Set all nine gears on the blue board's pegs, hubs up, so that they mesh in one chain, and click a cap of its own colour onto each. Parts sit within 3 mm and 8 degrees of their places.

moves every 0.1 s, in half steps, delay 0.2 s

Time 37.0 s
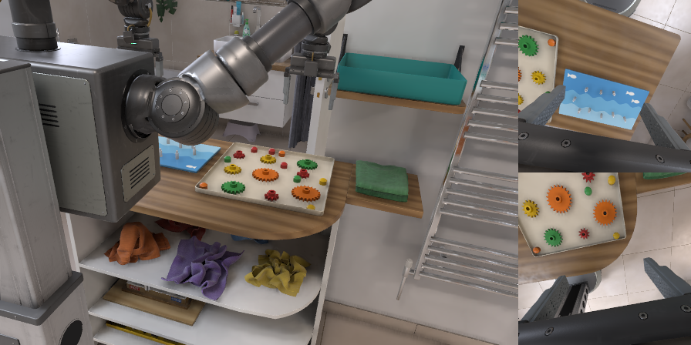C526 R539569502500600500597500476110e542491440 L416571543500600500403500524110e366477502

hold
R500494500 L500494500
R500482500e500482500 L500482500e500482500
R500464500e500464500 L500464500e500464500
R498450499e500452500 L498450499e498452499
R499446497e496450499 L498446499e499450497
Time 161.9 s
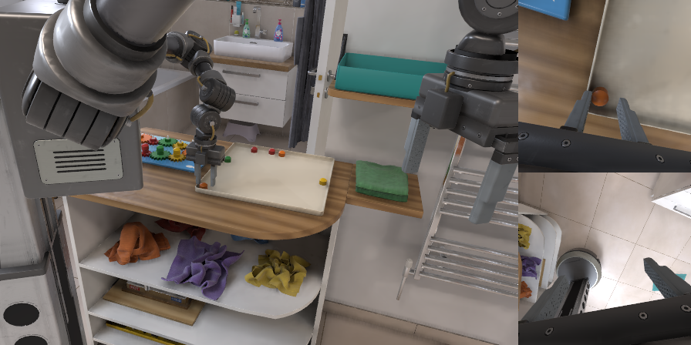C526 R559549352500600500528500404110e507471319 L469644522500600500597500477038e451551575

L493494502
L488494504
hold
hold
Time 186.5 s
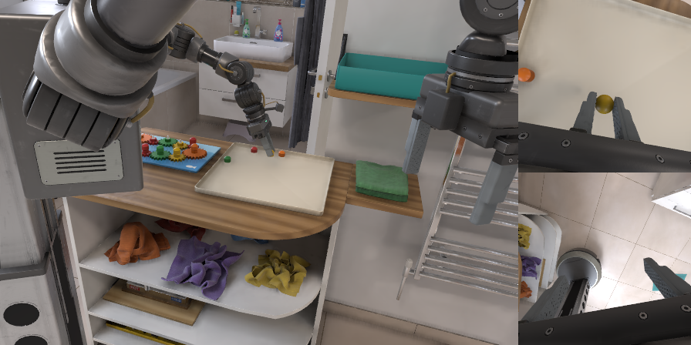C526 R559549352500600500528500404110e507471319 L518631562542590490476501403025e434543582

L387494545
L384496546
L385496544
L384496546
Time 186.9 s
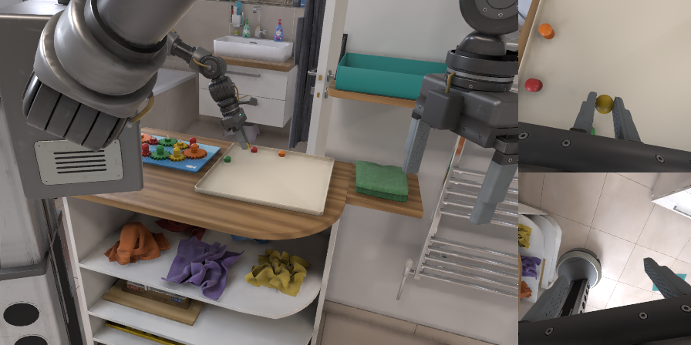C526 R560549352500600500528500404110e507471319 L496630571542590490476501403025e411540585

L387496545
L387496545
L387496545
L386498547e419476472
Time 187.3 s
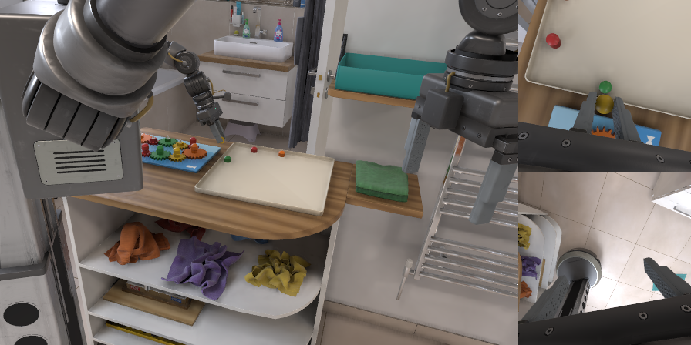C526 R559549352500600500528500404110e507471319 L476629579542590490476500403025e391534582

L387500545e426478470
L391508545e438482472
L402518540
L430530527
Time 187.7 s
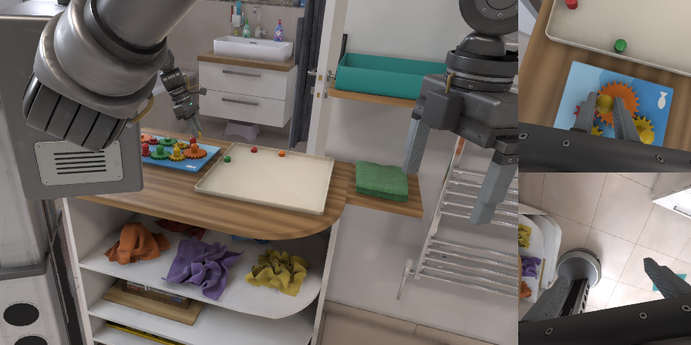C526 R559549352500600500528500404110e507472319 L450629589542590490476500403025e374529577

L463532514
L490522505
hold
hold
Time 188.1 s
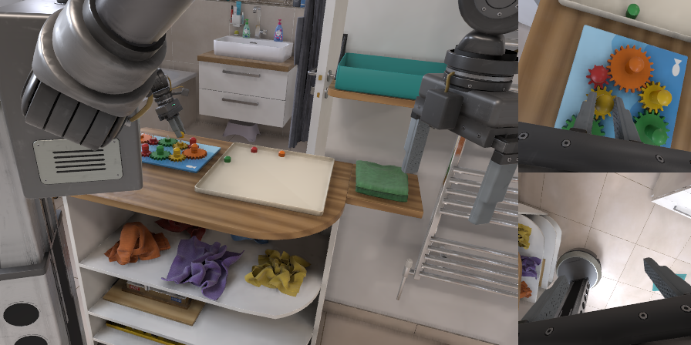C526 R559549352500600500528500404110e507471319 L436634595542590490476500403025e369527574

hold
hold
L500500500
L500504500
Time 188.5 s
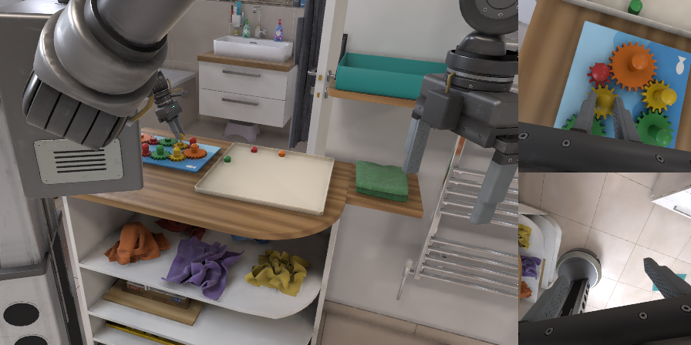C526 R559549352500600500528500404110e507471319 L436635595542590490476500403025e370527575

L500508500498500499500
L500514500
L500518500
L498518499
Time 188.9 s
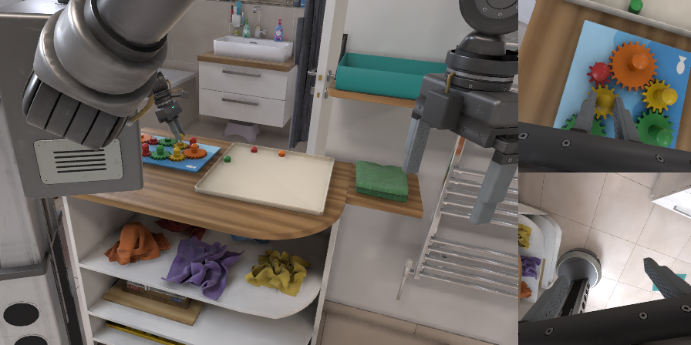C526 R560549352500600500528500404110e507471319 L436636595542590490476500403025e370527575

L500518500
L498518499
L498522499
L498524499
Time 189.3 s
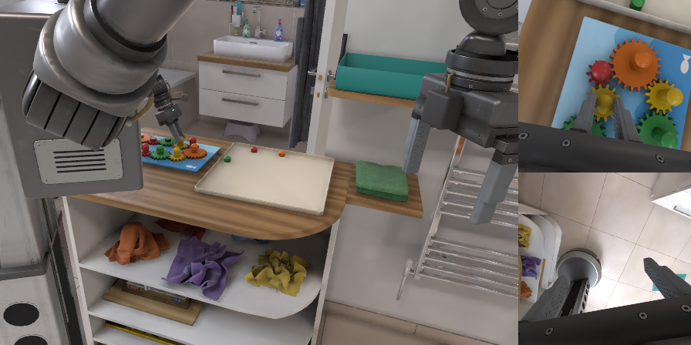C526 R559549352500600500528500404110e507471319 L436638595543590489476500403025e372528576

L498520499
L498514499
L498506499
L498502499
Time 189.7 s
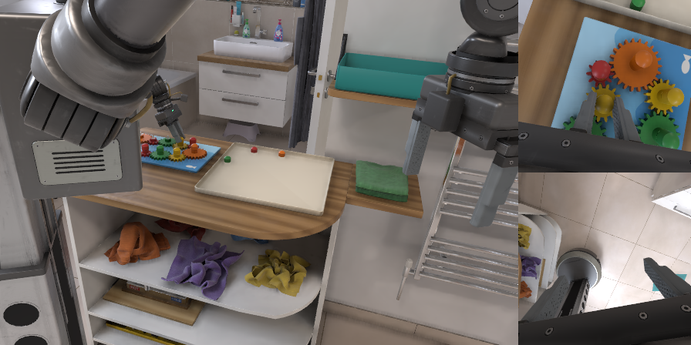C526 R559550351500600500528500404110e507471318 L436638595544589490476501403025e372529576

L498498499
hold
L498496499
hold
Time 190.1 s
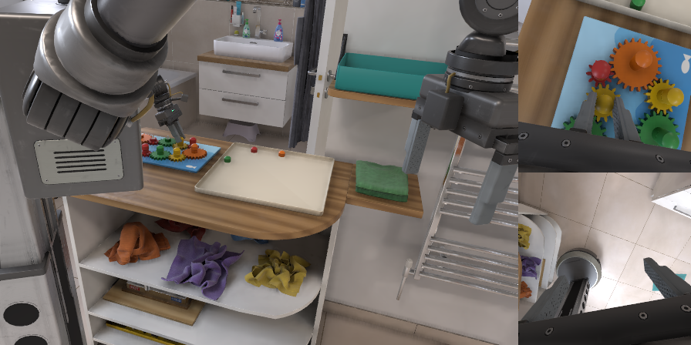C526 R559549352500600500528500404110e507471319 L436638595543590490476500403025e372528576

hold
L500500500500500500500
hold
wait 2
L498500499500500500513
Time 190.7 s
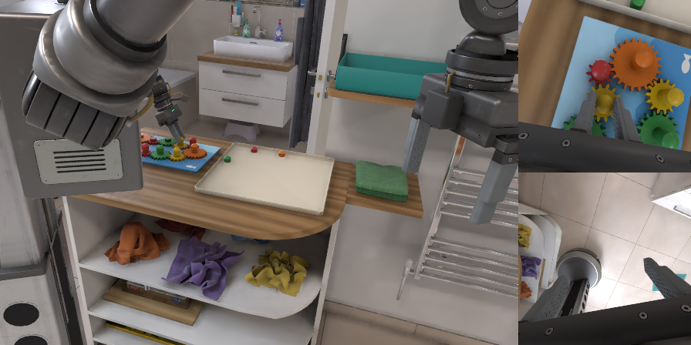C526 R559549352500600500528500404110e507471319 L436638595543590490476500403025e372528576

hold
hold
L500498500
L502492501
L500476500
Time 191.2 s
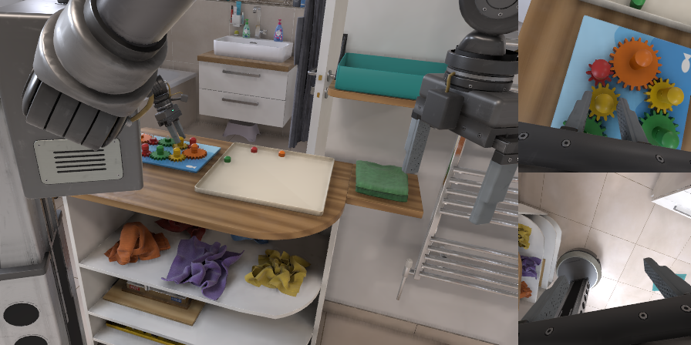C526 R559549352500600500528500404110e507471319 L435638595543590490476500403038e372528576

L511462493499500504500
L541454483501496509500
L573460470503494514500
L595478463506492519500
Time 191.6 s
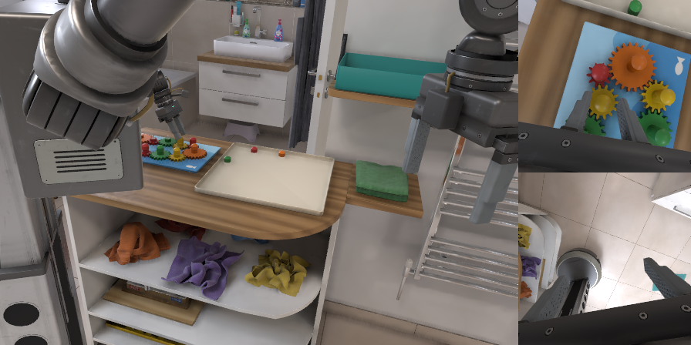C526 R559549352500600500528500404110e507471319 L437633594542590490477499403038e370527575

L605492460504492523500
L607500459503490525500
L607504459503490525500
L605506458503490525500
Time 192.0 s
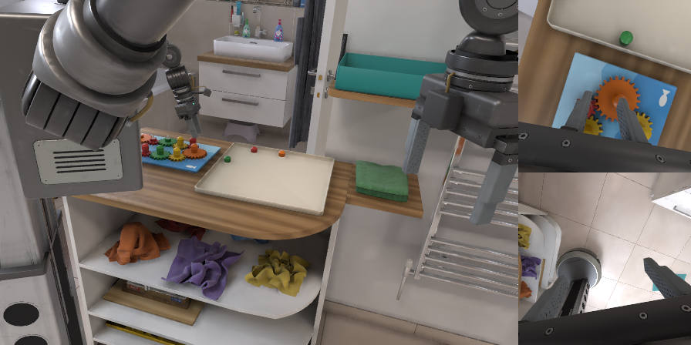C526 R559549352500600500528500404110e507471319 L455629587530595494482500402038e380529579

L600514461503492525500
L589534463503492527500e654536505
L566552471503492525500
L533552487503492520500
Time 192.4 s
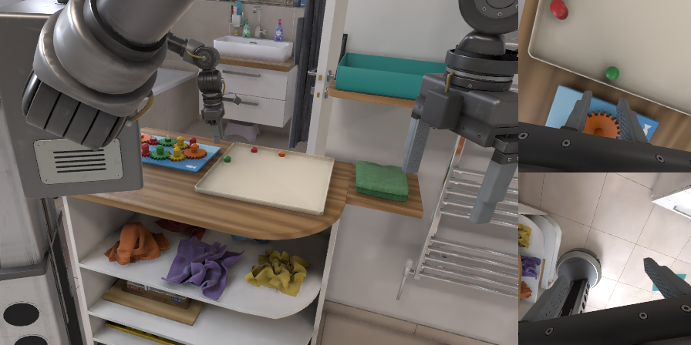C526 R559549352500600500528500404110e507471319 L475631579514599498489499401038e406538585

L508542496503492516500
L496522500
hold
hold
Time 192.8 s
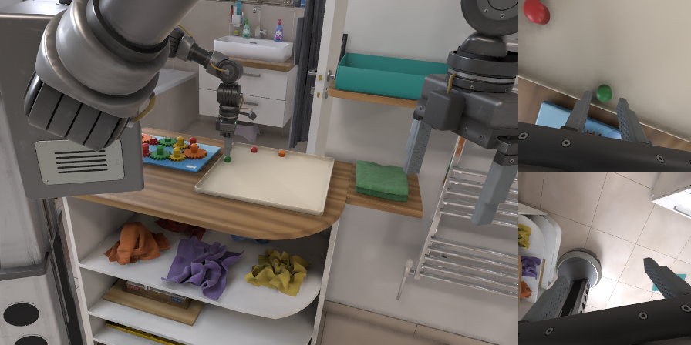C526 R560549352500600500528500404110e507471319 L482641576500600500494500400038e427544583

hold
hold
hold
L500514500
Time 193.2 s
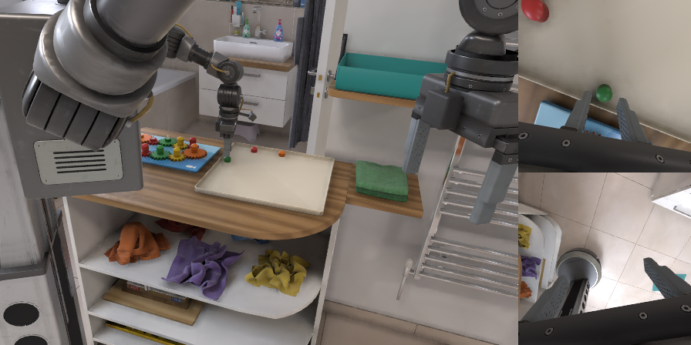C526 R560549352500600500528500404110e507471319 L481641576500600500494500400038e428544583

L500528500
L498538499
L499536502
L499522502
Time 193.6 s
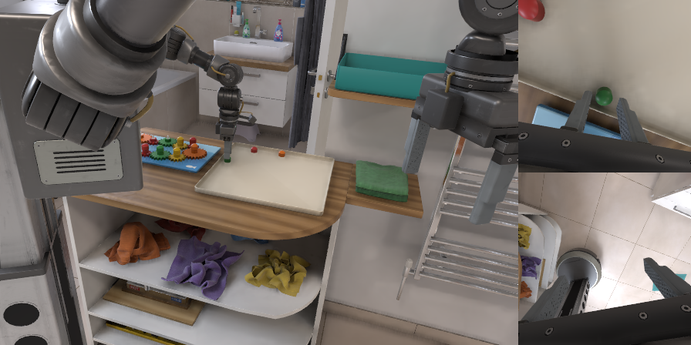C526 R559549352500600500528500404110e507471319 L481644576500600500494500400038e429545583

hold
L500500500
hold
hold
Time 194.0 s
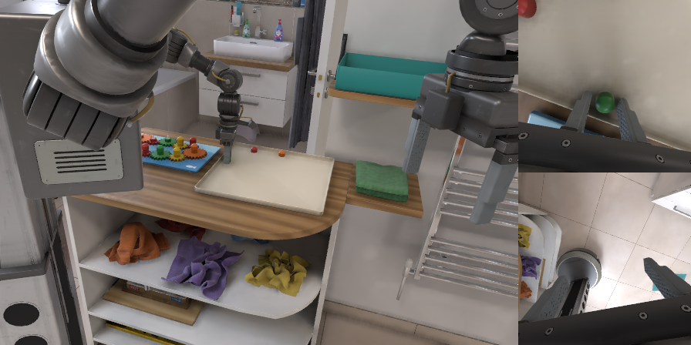C526 R560549352500600500528500404110e507471319 L481648577500600500494500400038e430548582

L500500500500500500475
hold
hold
hold
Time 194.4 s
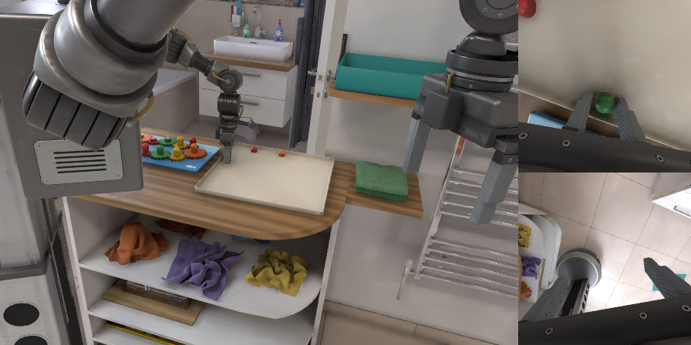C526 R560549352500600500528500404110e507471319 L482648577500600500494500400028e430548582

L498492499
L500478500
L497454501500498500500
L490428505500494500500
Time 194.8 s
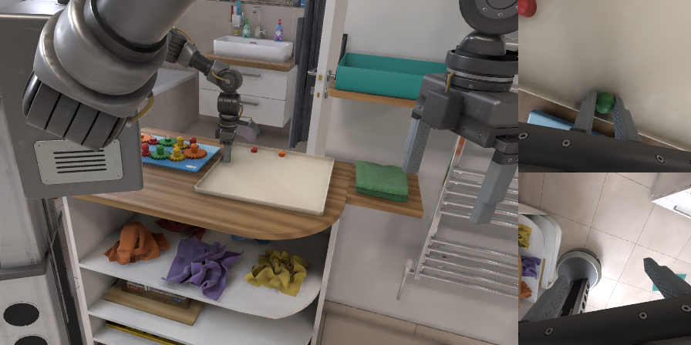C526 R560549352500600500528500404110e507471319 L481647577500600500494500400025e430547582

L467420513500486500500
L439428526500482500500
L414454536499480502500
L403476543497480501500
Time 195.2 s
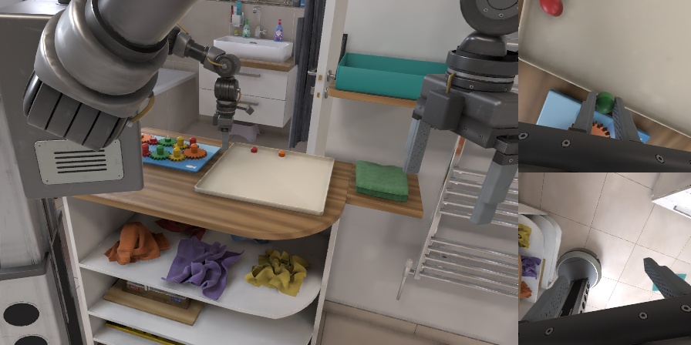C526 R560549352500600500528500404110e507471319 L477634578500600500500500400025e424542584

L398492545497480501500
L398500545500480500500
L400500544500480500500
L398500545500478500500
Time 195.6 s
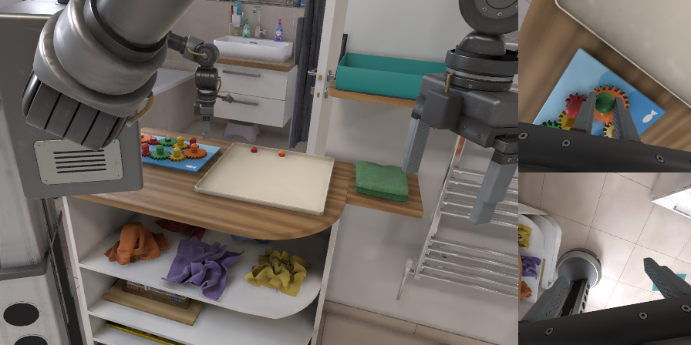C526 R559549352500600500528500404110e507471319 L458629587500600499514499401025e406537585

L398500545500478500500
L396502544502480501500
L400506544502480501500
L407514542500480500500e445486481
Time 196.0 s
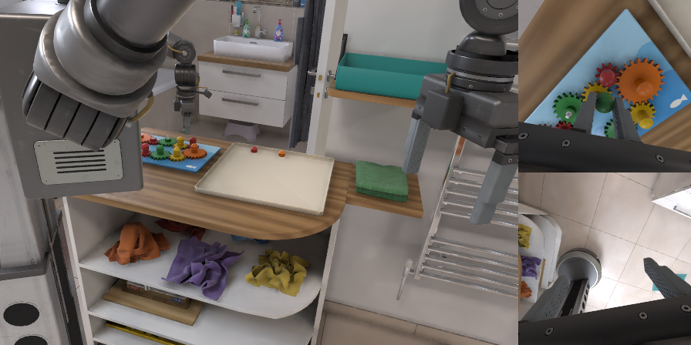C526 R559549352500600500528500404110e507471319 L439630595500600499528499404025e389532582

L428522533500480500500e464494489
L456530520500484500500
L485526507500488500500
hold
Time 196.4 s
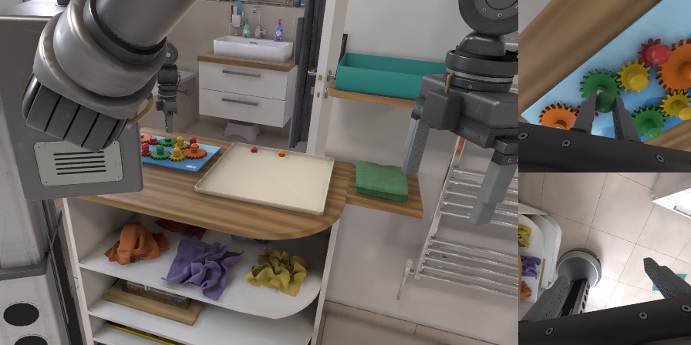C526 R559549352500600500528500404110e507472319 L422633603500600500541500409025e378529578

hold
hold
hold
L500504500
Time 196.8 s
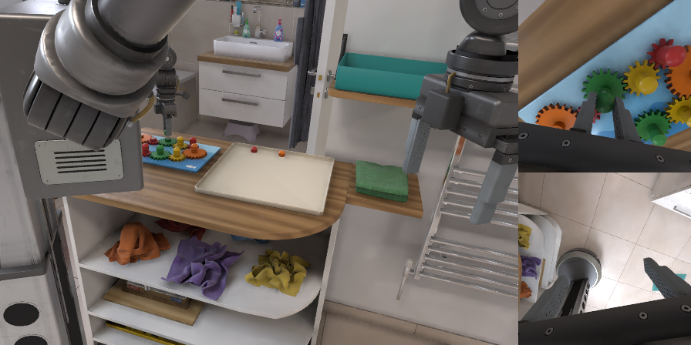C526 R560549352500600500528500404110e507471319 L421636603500600499544500410025e378530579

L502510501
L502516501
L500518500
L500518500
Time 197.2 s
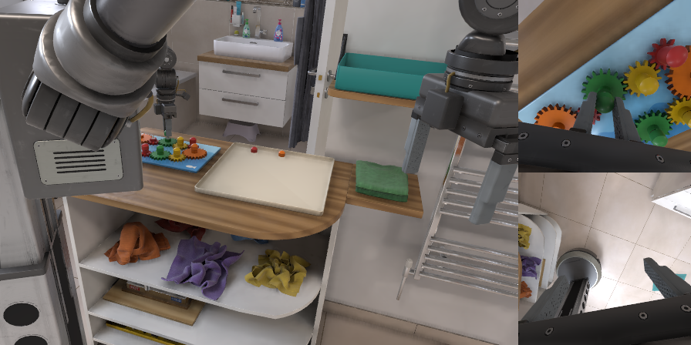C526 R559549352500600500528500404110e507471319 L421637603500600499544500410025e379530579

L500518500
L500518500
L500522500
L498524499
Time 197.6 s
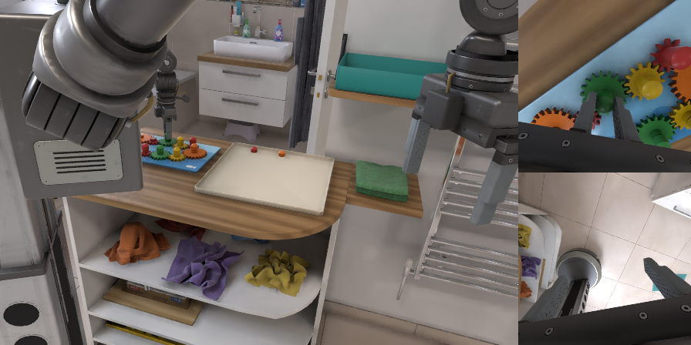C526 R559549351500600500528500404110e507471319 L421639603500600500544500410025e380531579

L498522499
L498514499
L498506499
L498500499
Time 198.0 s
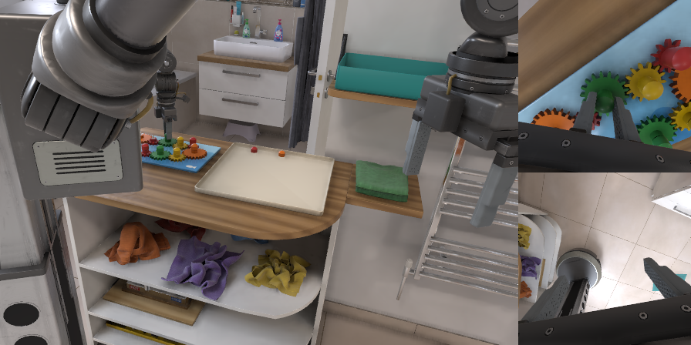C526 R560550351500600500528500404110e507471319 L421640604500600500544500410025e381531579

L498496499
L498496499500500500500
hold
hold
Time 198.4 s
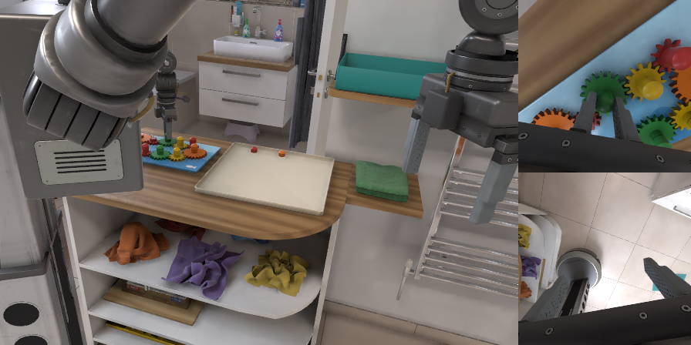C526 R560549352500600500528500404110e507471319 L421639604500600500544500410025e380531579

hold
hold
L500500500
hold
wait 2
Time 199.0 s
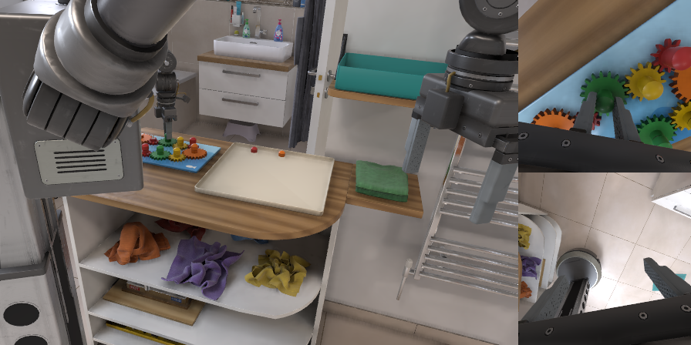C526 R560549352500600500528500404110e507471319 L421639604500600500544500410025e380530579

L498500499500500500513
hold
hold
hold
L500492500
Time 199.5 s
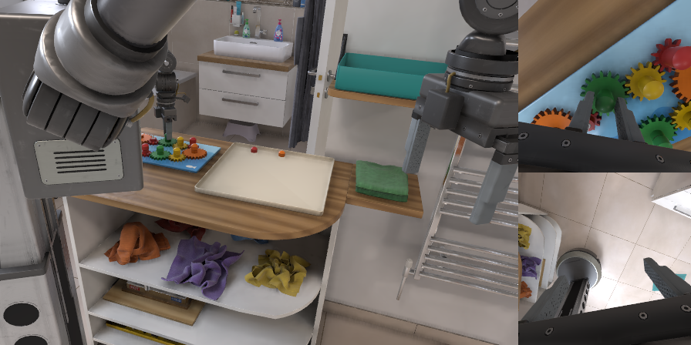C526 R560549352500600500528500404110e507471319 L421640604500600500544500410038e380530579

L500474500
L515458499
L550452497500496500500
L588460499500492500500
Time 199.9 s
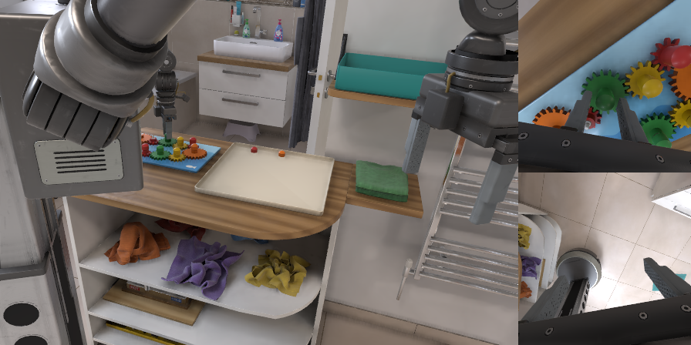C526 R560549352500600500528500404110e507471319 L421638604500600500544500410038e379530579

L616476499500488500500
L624492500499486502500
L627502498500486500500
L625506498500486500500
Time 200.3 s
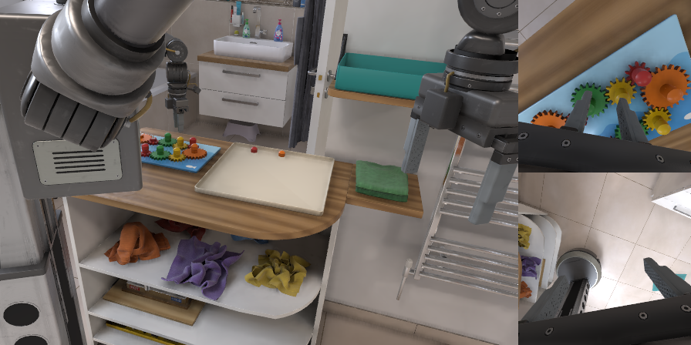C526 R559549352500600500528500404110e507471319 L435630603500600500548500412038e386532581

L622508499500486500500
L622510499500486500500e618524504
L625512498500486500500
L622514499502486501500
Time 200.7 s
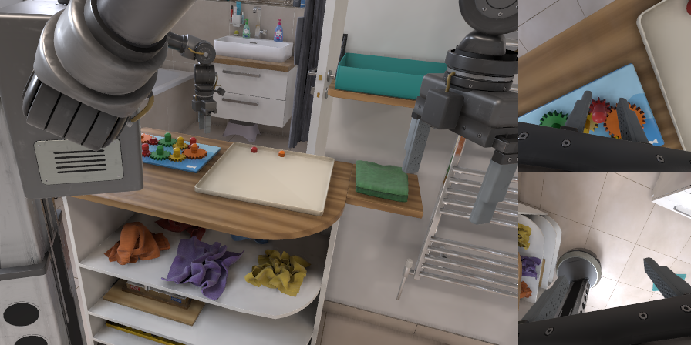C526 R559549352500600500528500404110e507471319 L459631603500600500557500418038e407538585

L623516497500486500500
L620518498500486500500
L618522499501486498500
L603528500503488499500
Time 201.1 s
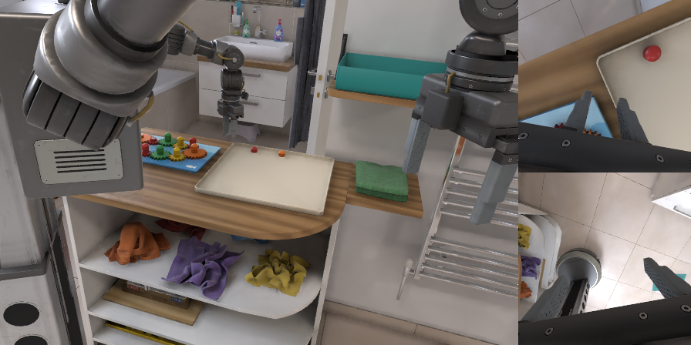C526 R560549352500600500528500404110e507471319 L484633603500600499565500424038e432543582

L568532500502490501500
L539528500502492501500
L515518501
hold
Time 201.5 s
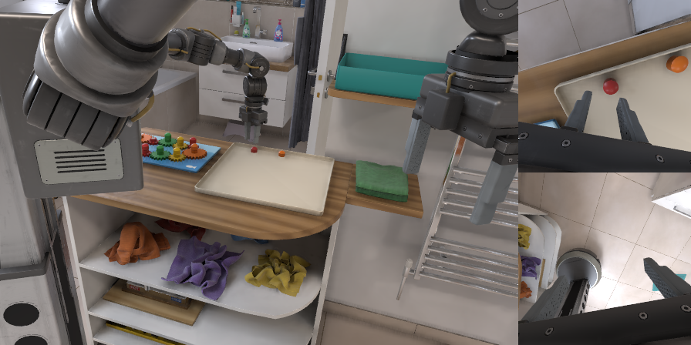C526 R560549352500600500528500404110e507471318 L504639602500600499571500429038e456548573

hold
hold
L500514500
L500528500
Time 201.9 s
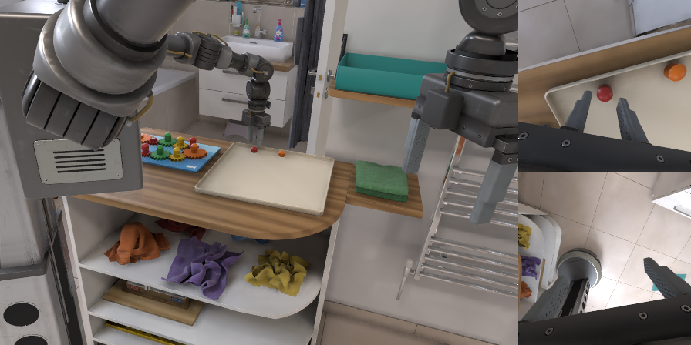C526 R559549352500600500528500404110e507471319 L506641602500600500572500431038e460550571

L500536500
L499534502
L499522502
L500510500
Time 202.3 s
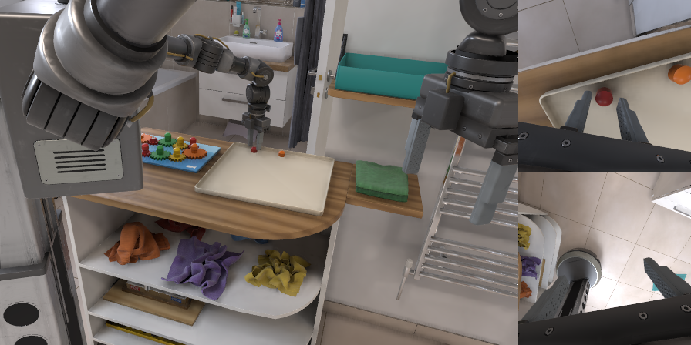C526 R560549352500600500528500404110e507471319 L506645602500600500572500431038e461552569

hold
hold
hold
L500500500500500500475
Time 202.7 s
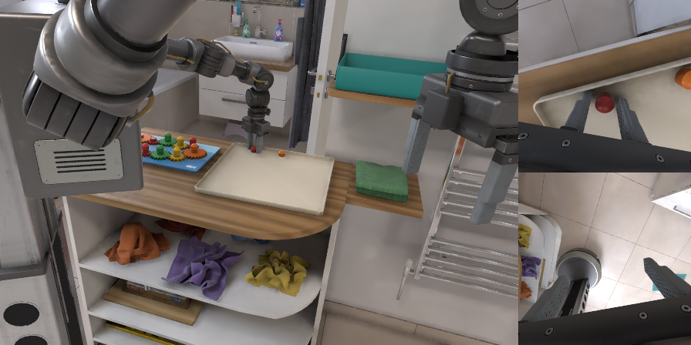C526 R560549352500600500528500404110e507471319 L506648603500600500572500431038e463554567

hold
hold
hold
hold
hold
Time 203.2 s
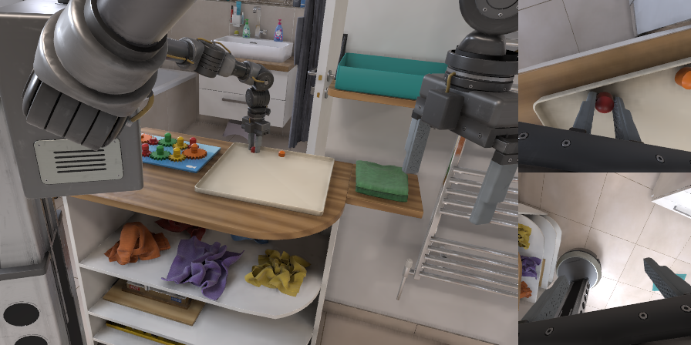C526 R560549352500600500528500404110e507471319 L506648603500600500572500431025e463554567

L500490500
L498474499
L487452500
L466434500
L438432500
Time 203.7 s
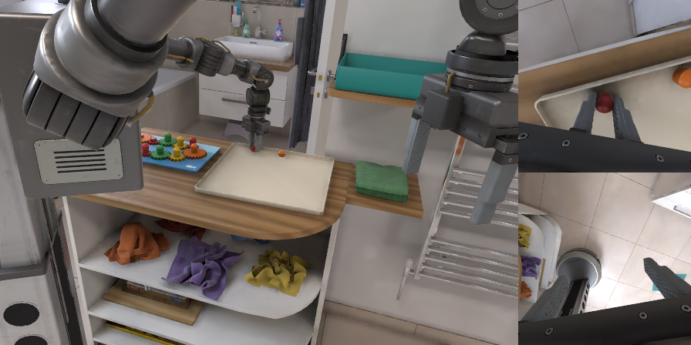C526 R560549352500600500528500404110e507471319 L506646603500600500572500431025e462553569

L408446500e383452556
L389466499e371458548
L382482496
L382488496
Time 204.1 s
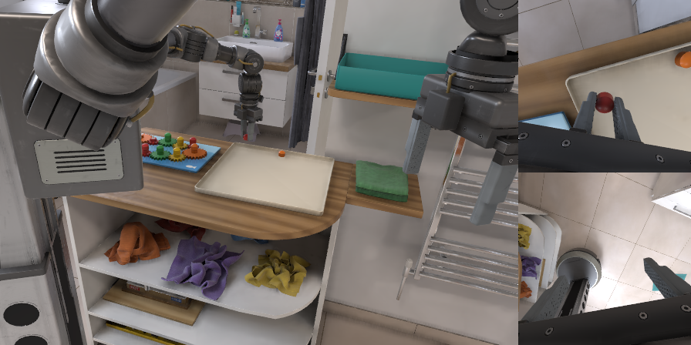C526 R560549352500600500528500404110e507471319 L495634603500600501572501431025e444544579

L379488497
L381490498
L381492498
L381496498
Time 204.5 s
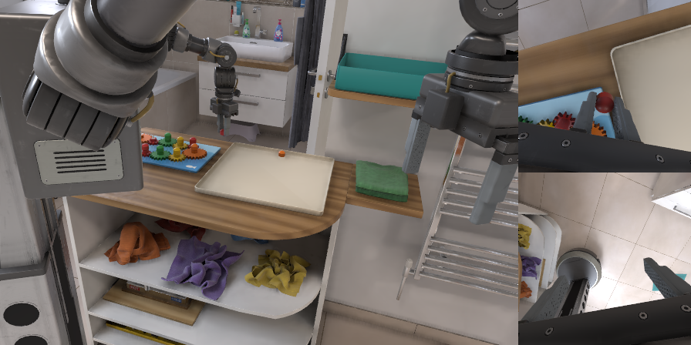C526 R560549352500600500528500404110e507471319 L472631602500600500572500431025e419539585

L381496498
L381496498
L383496499
L383500499
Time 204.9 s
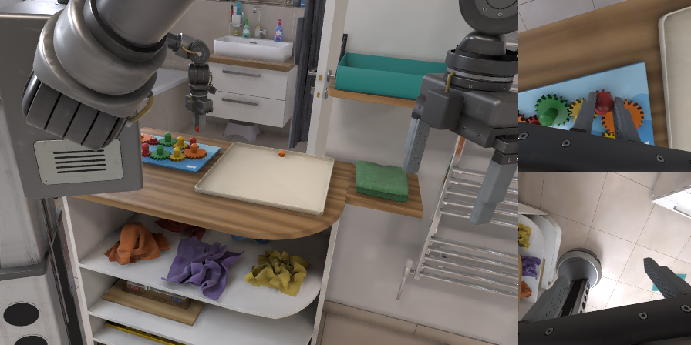C526 R559549352500600500528500404110e507471319 L449630602500600500572500431025e397535584

L381500498
L386506498e418474467
L390512497e429478467
L413524497e453486476
